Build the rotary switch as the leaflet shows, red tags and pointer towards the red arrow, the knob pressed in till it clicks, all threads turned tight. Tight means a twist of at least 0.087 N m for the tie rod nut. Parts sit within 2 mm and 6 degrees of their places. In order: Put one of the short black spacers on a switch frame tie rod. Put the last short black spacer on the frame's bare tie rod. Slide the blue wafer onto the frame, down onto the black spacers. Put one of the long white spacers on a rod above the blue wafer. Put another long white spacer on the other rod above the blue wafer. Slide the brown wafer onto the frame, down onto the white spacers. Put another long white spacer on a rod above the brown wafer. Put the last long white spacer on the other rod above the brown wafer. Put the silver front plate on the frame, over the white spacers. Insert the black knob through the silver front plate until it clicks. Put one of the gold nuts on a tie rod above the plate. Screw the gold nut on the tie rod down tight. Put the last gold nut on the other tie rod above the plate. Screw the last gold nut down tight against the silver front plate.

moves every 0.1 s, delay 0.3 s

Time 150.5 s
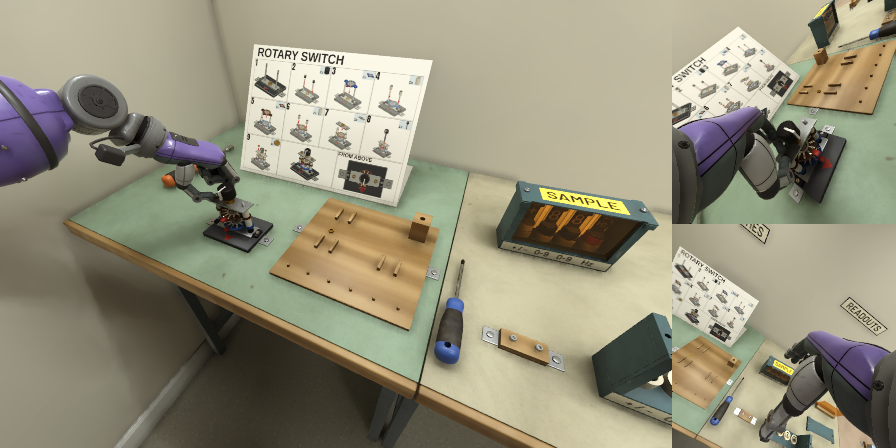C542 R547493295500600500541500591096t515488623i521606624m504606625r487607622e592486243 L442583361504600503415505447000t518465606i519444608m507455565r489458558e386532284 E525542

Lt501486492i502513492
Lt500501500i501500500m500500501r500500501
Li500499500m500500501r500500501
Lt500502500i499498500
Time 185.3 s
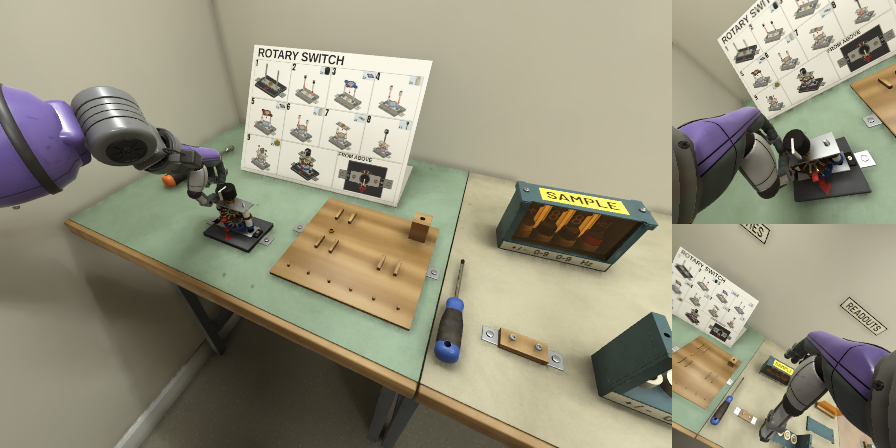C542 R547493295500600500541500591096t515488623i521606624m504606625r487607622e592486243 L442583361500600505483505402000t519463605i519442607m506455563r490458556e384530282 E525542

L501504503500507500500
L501504503500505500500
L501504503500505500500
L501504503500505500500
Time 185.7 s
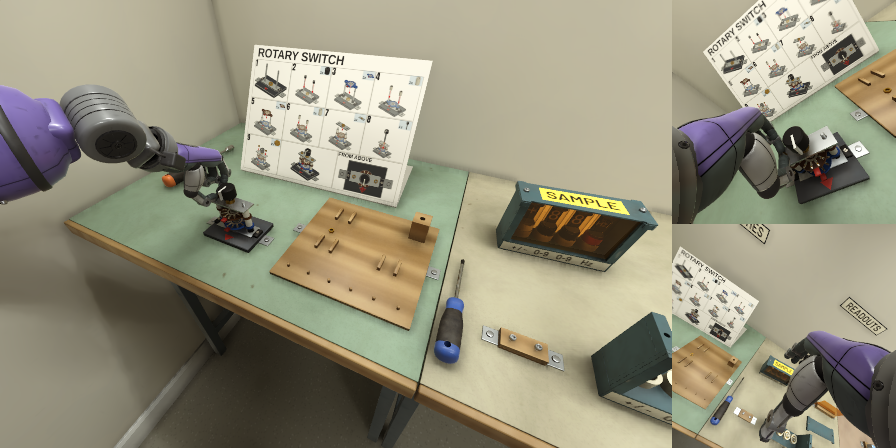C542 R547493295500600500541500591096t515488623i521606624m504606625r487607622e592486243 L442583361501600505468505405000t519463605i519442607m506455563r490458556e384529280 E525542

L501504503500505500500
L501504503499505500500
L501504503500505500500
L501504503500505500500
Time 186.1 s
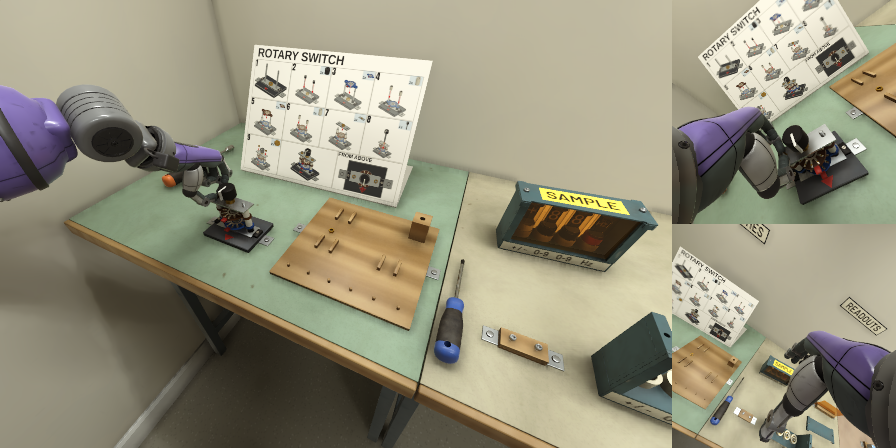C542 R547493295500600500541500591096t515488623i521606624m504606625r487607622e592486243 L442583361501600505463505407000t519463605i519442607m506455563r490458556e383529280 E525542

L501504502500505500500
L501504502500505500500
L501504503500505500500
L501504503500505500500
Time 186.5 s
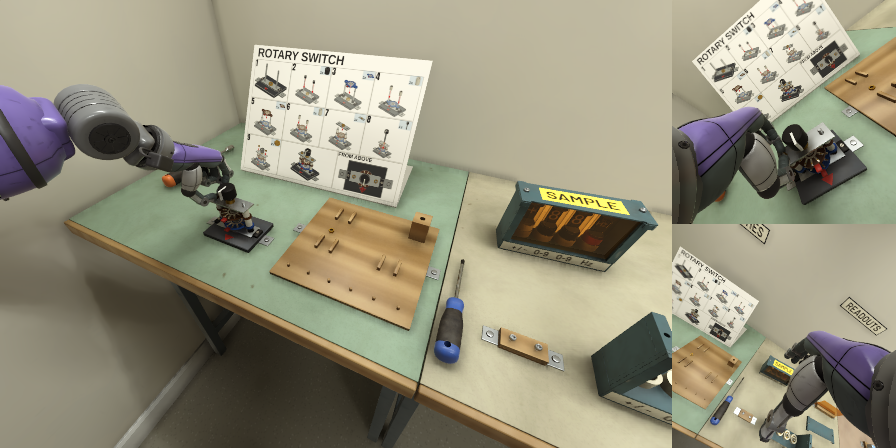C542 R547493295500600500541500591096t515488623i521606624m504606625r487607622e592486243 L441583361501600505458505409000t519463605i519442607m506455563r490458556e383529280 E525542

L501504502500505500500
L501504502500505500500
L502504502499505500500
L502504502499505500500
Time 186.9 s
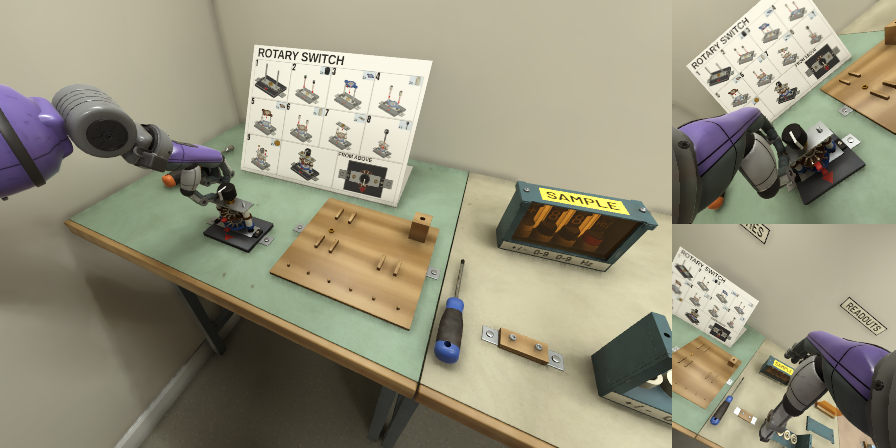C542 R547493295500600500541500591096t515488623i521606624m504606625r487607622e592486243 L442583361502600505453505412000t519463605i519442607m506455563r490458556e383529280 E525542

L502504502500505500500
L502504502500508500500
L502504502500512500500
L502504502500513500500
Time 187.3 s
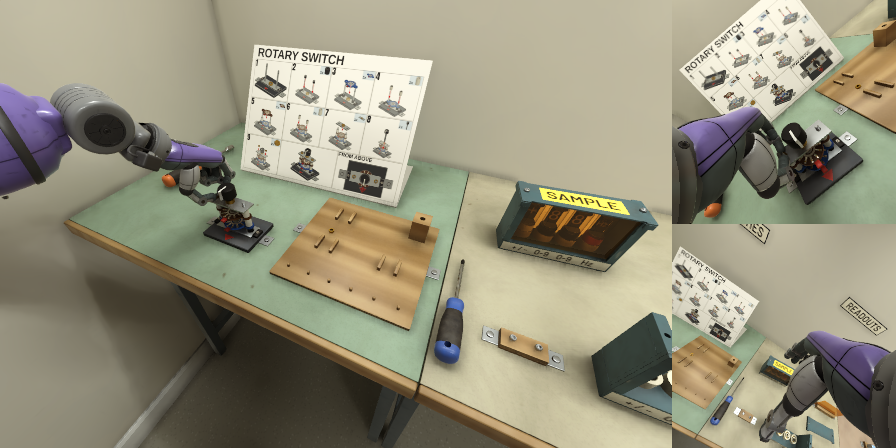C542 R547493295500600500541500591096t515488623i521606624m504606625r487607622e592486243 L442583361502600504447504415000t519463605i519442607m506455563r490458556e384529280 E525542

L502504502500513499500
L502504502500514499500t503473478i507527476r500499500
L502504502500513500500
L502504502500508500500
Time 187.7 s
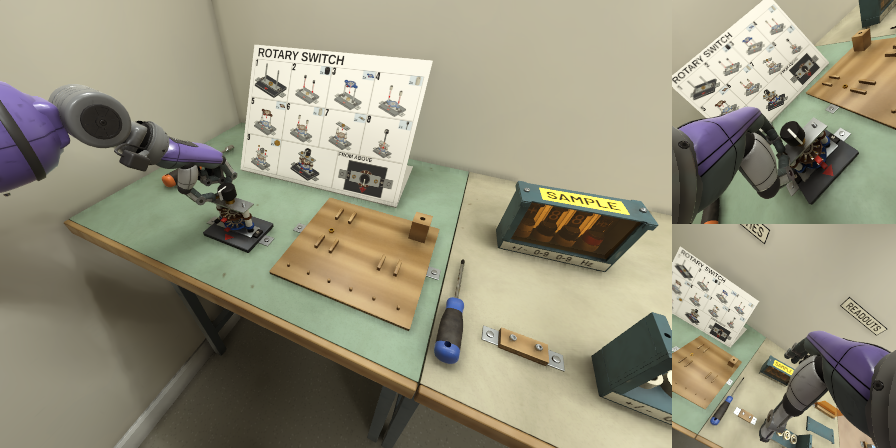C542 R547493295500600500541500591096t515488623i521606624m504606625r487607622e592486243 L442583361502600504437505423000t519463605i518442607m506455563r490458556e384529280 E525542

L502504502500504500500
hold
hold
L500501501500500500500
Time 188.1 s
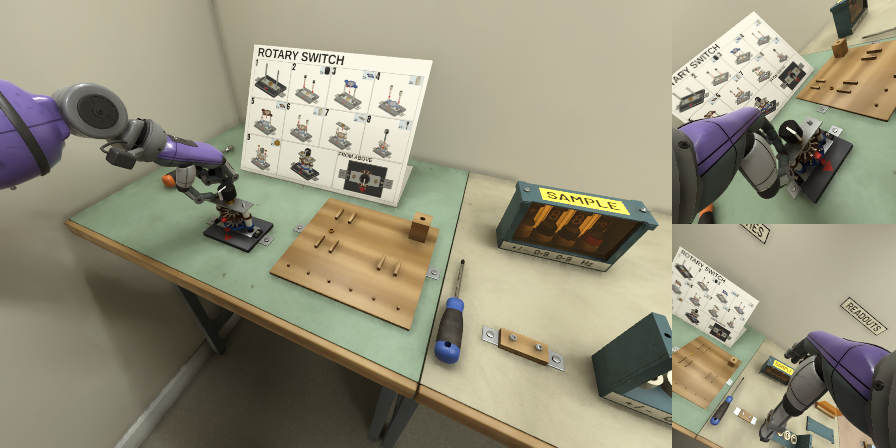C542 R547493295500600500541500591096t515488623i521606624m504606625r487607622e592486243 L442583361503600503426505433000t519463605i518442607m506455563r490457556e384530282 E525542

hold
hold
hold
L500500500500500500500
hold
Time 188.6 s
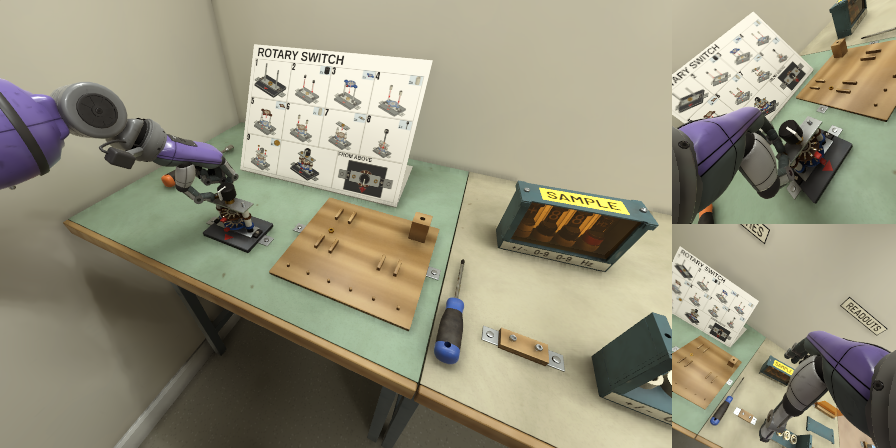C542 R547493295500600500541500591096t515488623i521606624m504606625r487607622e592486243 L442583361503600503425505434000t519463606i518442607m506455563r490457556e384530282 E525542

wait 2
Lt502473480i507527477
Lt500486492i503515491
Lt500501500i500501500
Li500499500
Lt500502500i499498500
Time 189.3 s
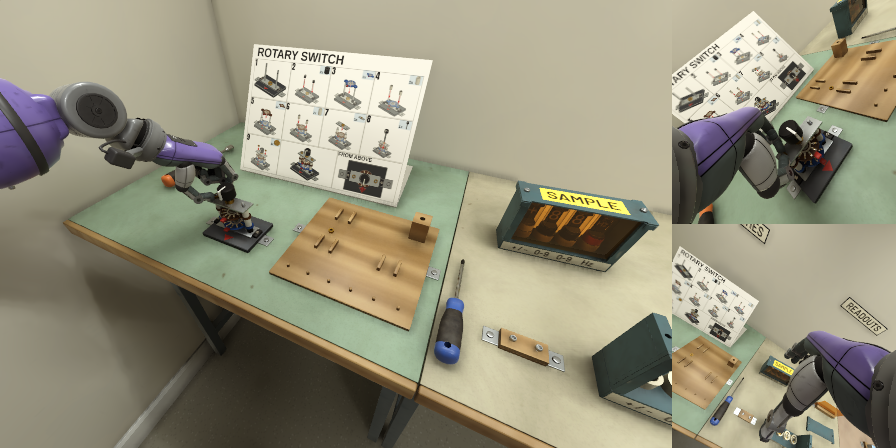C542 R547493295500600500541500591096t515488623i521606624m504606625r487607622e592486243 L442583361503600503425505434000t519463606i518442608m506455563r490457556e384530281 E525542

Lt500503500i500497500
Lt500504500i500496500
Li499496500
hold
L500499500t500501500i500499500
L500496500500501500500
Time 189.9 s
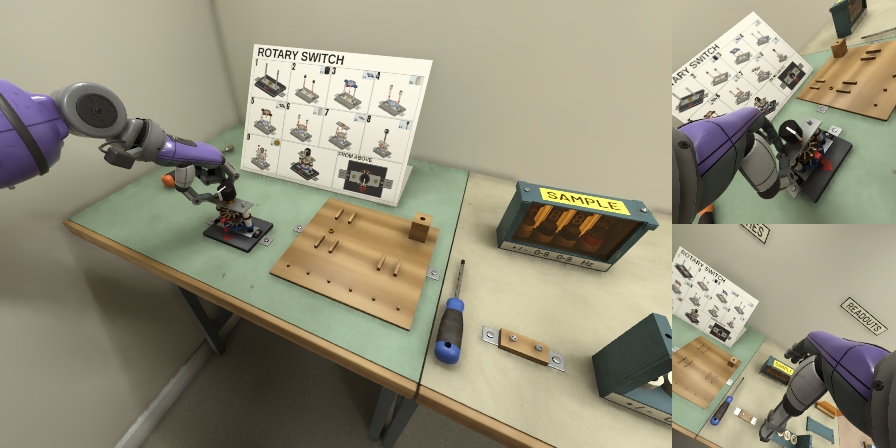C542 R547493295500600500541500591096t515488623i521606624m504606625r487607622e592486243 L442583361503600503425505434003t519466606i518439608m506455563r490457556e384530281 E525542

L500496500t500501500i500501500m500500502r500501501
Lm500501506r500501505
Lt499501501r500503507
Lm500500506r500502507
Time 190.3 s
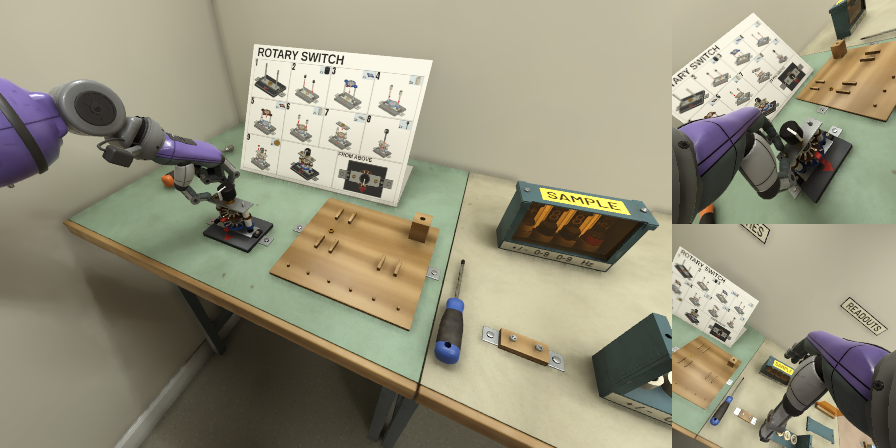C542 R547493295500600500541500591096t515488623i521606624m504606625r487607622e592486243 L442582361503600503425505434006t519468606i518437608m506455563r490457556e384530281 E525542

Lm500500506r500501505
L499494500m500500502r500500503
L499486500m500500502r500500502
L499473500m500500502
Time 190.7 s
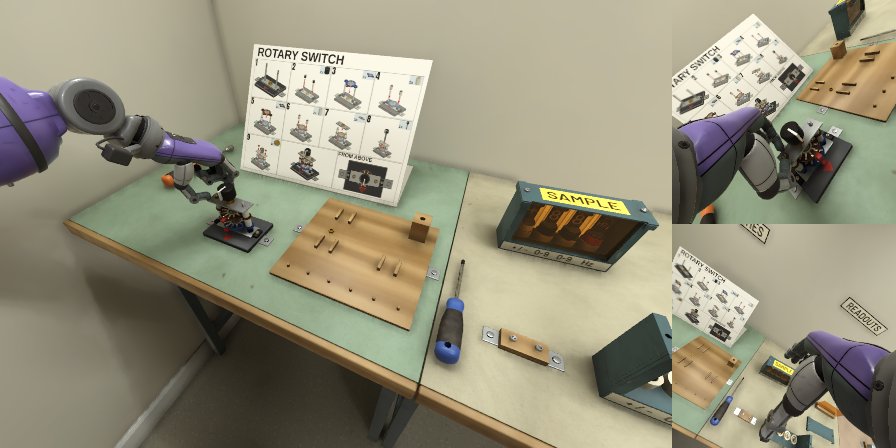C542 R547493295500600500541500591096t515488623i521606624m504606625r487607622e592486243 L442582361503600503425505434006t518468606i518438608m506456569r490460563e384530281 E525542

L499461499500499500500
L504453490500496500500m500500502
L511450475499491501500
L518452462498486501500
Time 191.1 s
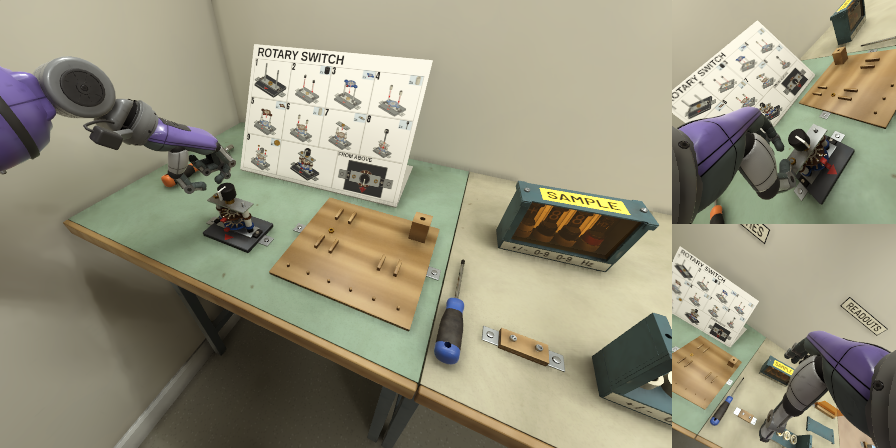C542 R547493295500600500541500591096t515488623i521606624m504606625r487607622e592486243 L441575361503600503425505434006t518469607i518437608m506457573r490460566e384530281 E525542

L522455454498484501500
L523461454498484501500
L520467460498485501500
L515476471498489501500
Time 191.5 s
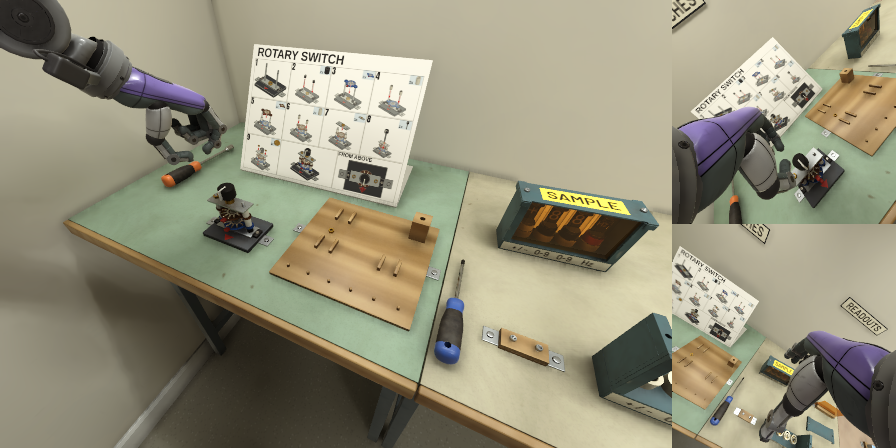C542 R547493295500600500541500591096t515488623i521606624m504606625r487607622e592486243 L445557352502600503433503426006t518469607i518437608m506457574r490460566e382526277 E525542

L510484481498493500500
L506491490
L502497496499499500500
hold
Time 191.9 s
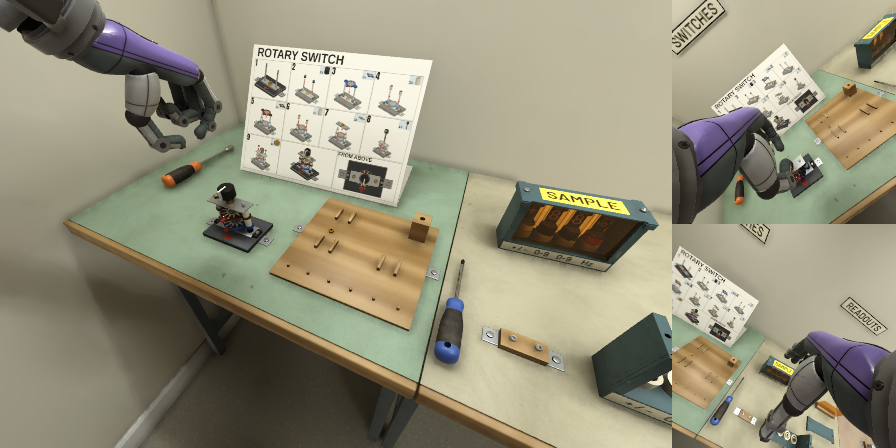C542 R547493295500600500541500591096t515488623i521606624m504606625r487607622e592486243 L453543336500600501449501414006t518469607i518437608m506457574r490460566e383525278 E525542

hold
hold
B500502504
B500508516
B499516533
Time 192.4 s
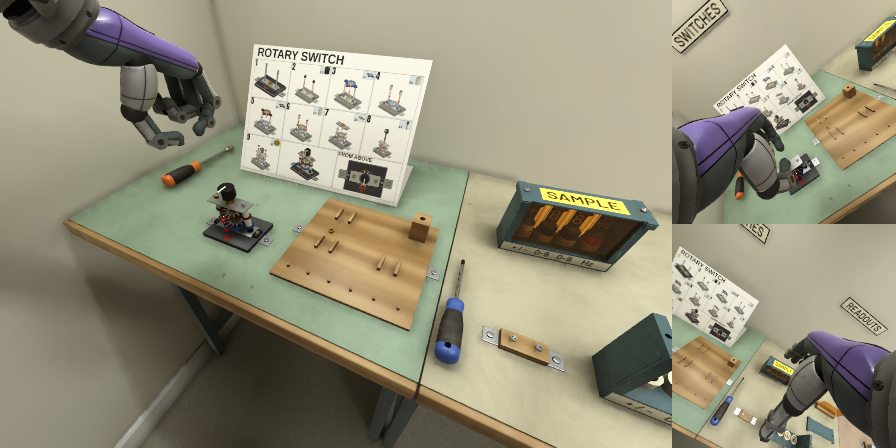C542 R547493295500600500541500591096t515488623i521606624m504606625r487607622e592486243 L455541333500600500452500412006t518469607i518437608m506457574r490460566e384526280 E525542

B498524549
B497529560
B497532566
B497534570
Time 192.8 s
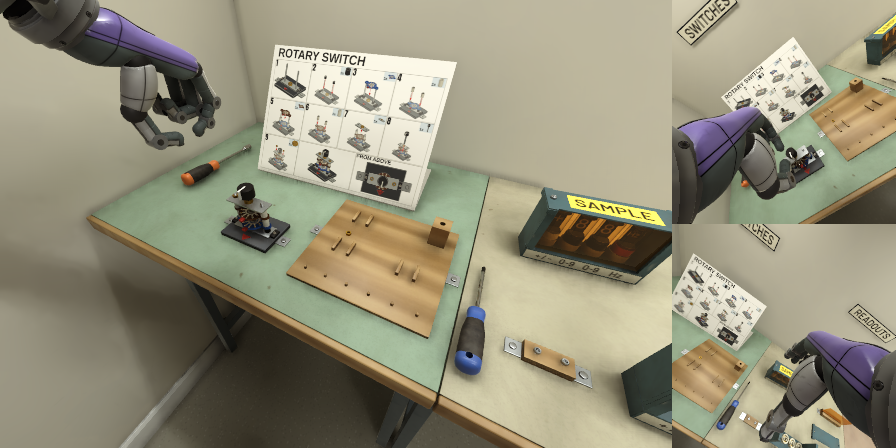C542 R547493295500600500541500591096t515488623i521606624m504606625r487607622e592486243 L454540333499600500452500412006t518469607i518437608m506457574r490460566e383526280 E525542

B497532566
B497529560
B498524549
B499516533
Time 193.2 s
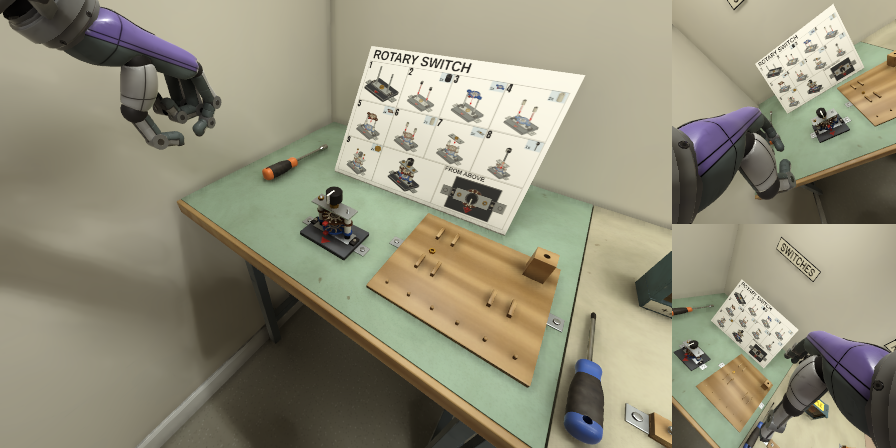C542 R547493295500600500541500591096t515488623i521606624m504606625r487607622e592486243 L455541333500600500452500412006t518469607i518437608m506457574r490460566e384526280 E525542

B500508517
hold
hold
hold
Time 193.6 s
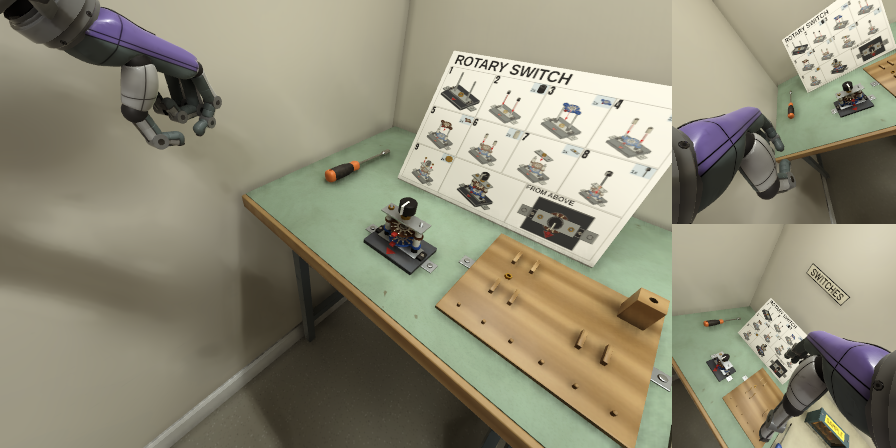C542 R547493295500600500541500591096t515488623i521606624m504606625r487607622e594486242 L455541333500600500452500412006t518469607i518437608m506457574r490460566e385526280 E525542

hold
hold
hold
hold
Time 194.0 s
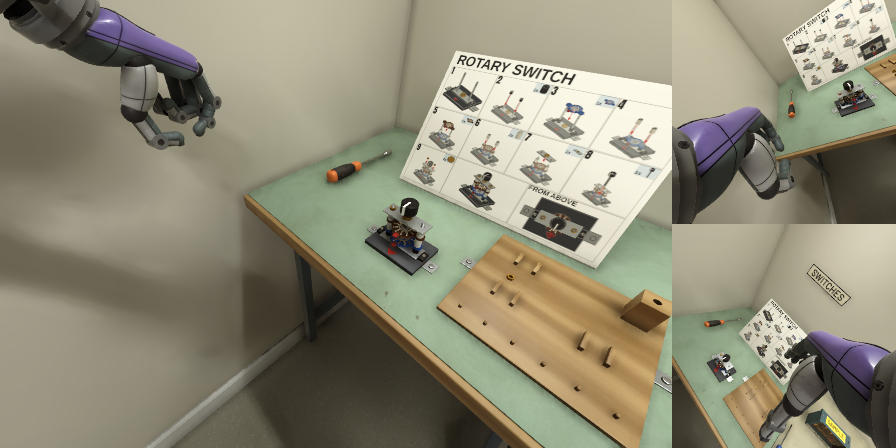C542 R547493295500600500541500591096t515488623i521606624m504606625r487607622e592486243 L455541333500600500452500412006t518469607i518437608m506457574r490460566e384526280 E525542

hold
Ri499500500m500490500r500497501
Ri497500500m500466493r500476499
Ri495500500m501445471r501442481
Ri495500500m502450457r502439455
Rm502471460r503460449
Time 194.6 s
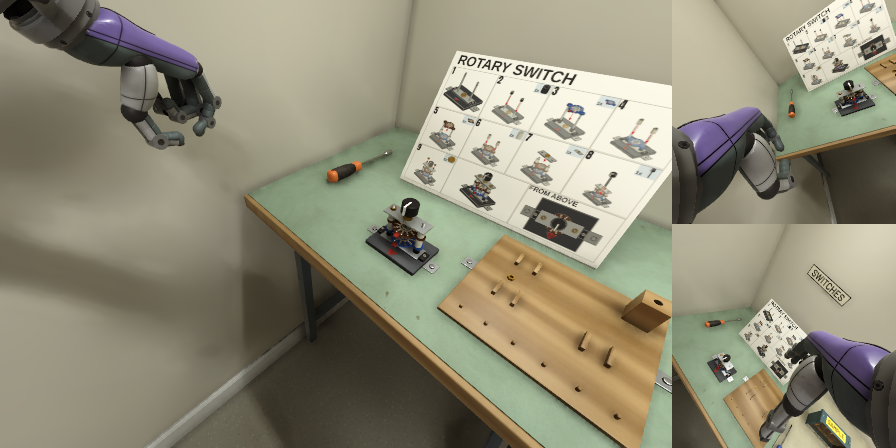C542 R547493295500600500541500591096t515488623i521606624m504601625r487605622e592486243 L455541333500600500452500412006t518469607i518437608m506457574r490460566e384526280 E525542

Rm501491478
Rm501497492r501499488
Rm500499495r500500494
Rm500500496
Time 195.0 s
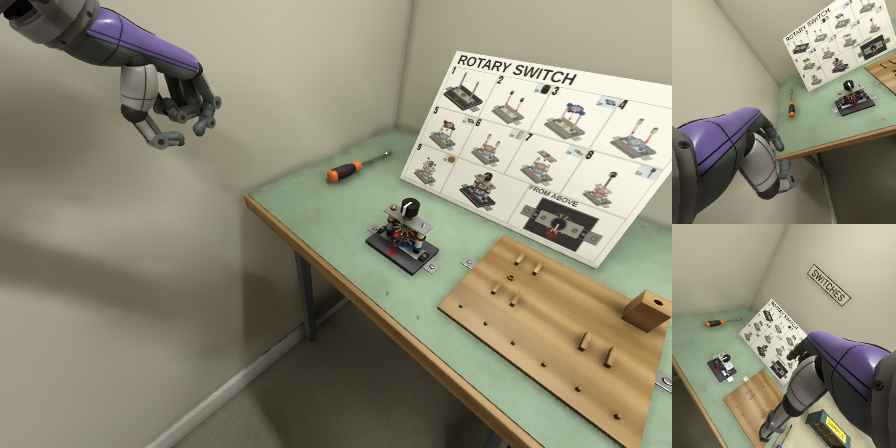C542 R547493295500600500541500591072t515488623i515605624m506545582r490540576e592486243 L455541333500600500452500412006t518469607i518437608m506457574r490460566e384526280 E525542

hold
hold
hold
hold
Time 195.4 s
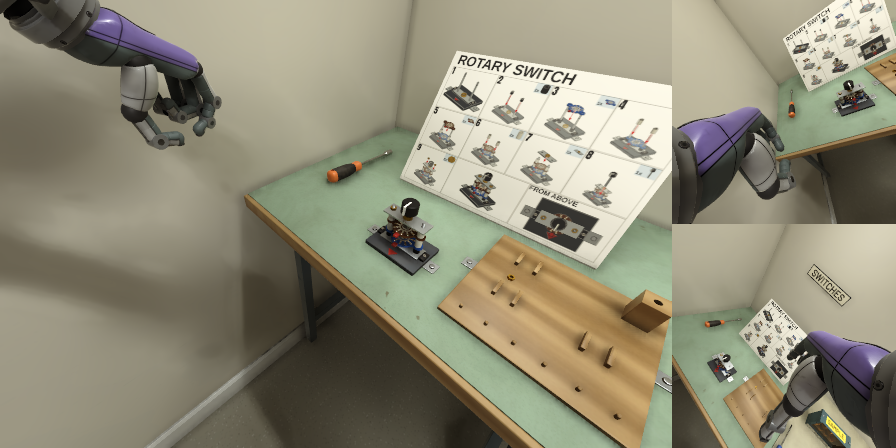C542 R547493295500600500541500591071t515488623i515605624m506543575r490540568e592486243 L455541333500600500452500412006t518469607i518437608m506457574r490460566e384526280 E525542

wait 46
R498501501500499501500
R495504502499498503500
R490508504499497506500
R485511505498495510500e504507503
R480514506497493513500e505509503
R475516505497492516500e506512505
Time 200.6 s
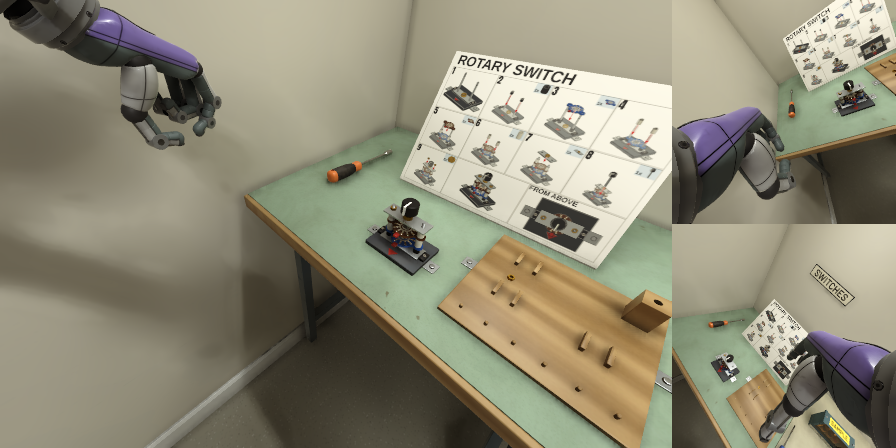C542 R546494295498600500540501592072t515488623i515605624m506544575r490540567e592486243 L455541333500600500452500412006t518469607i518437608m506457574r490460566e384526280 E525542

R469517504496491520500e507516507
R464516502494491525500e507517507
R460514500492492528500e507519508
R458510497490492532500e508522508
